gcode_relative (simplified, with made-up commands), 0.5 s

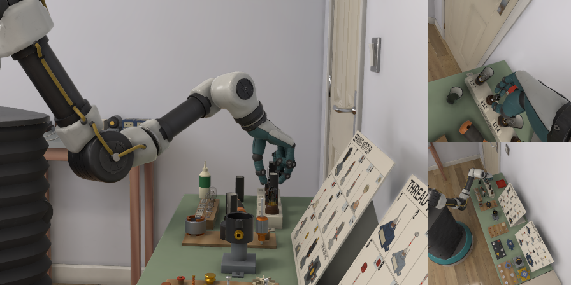R 591 -295 72, 0 1 -100, 96 -29 0, 21, tips 15 29 125, 24 65 126, 6 65 125, -10 41 64, -22 40 57. Base. Camera -418 -1202 357, 67 73 -15, 74 -68 1

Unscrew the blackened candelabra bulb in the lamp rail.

G91 G1 X0.9 Y1.6 Z-0.3 A0.1 B0.2 C-53.2 S21.3
M100 (ring) 0.1 -1.6 1.7
M100 (little) -0.3 -0.1 1.5
